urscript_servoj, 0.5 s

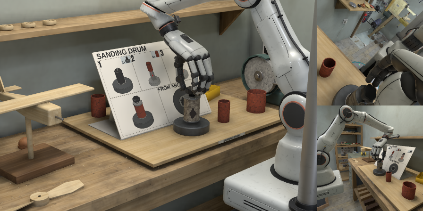R joints 0 27 81 -62 138 113, 535 -52 175, 0 0 -100, -97 -26 0, 52, tips 22 30 177, 30 103 178, 6 104 178, -18 104 173, -39 106 155. Torso joints 517. Base. Camera -655 1157 660, 71 -63 -31, -66 -75 0
servoj([-0.0054, 0.4677, 1.4155, -1.0790, 2.4090, 1.9724])
rq_move(157)
set_thumb([0.022, 0.030, 0.177])
set_index([0.030, 0.103, 0.178])
set_middle([0.006, 0.104, 0.178])
set_ring([-0.018, 0.104, 0.173])
set_little([-0.039, 0.106, 0.155])
set_torso([0.517])
set_base([0.000, 0.000, 0.0000])

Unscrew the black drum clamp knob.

servoj([0.0831, 0.5067, 1.3614, -0.9401, 2.4886, 2.2097])
set_thumb([0.021, 0.030, 0.177])
set_index([0.030, 0.104, 0.178])
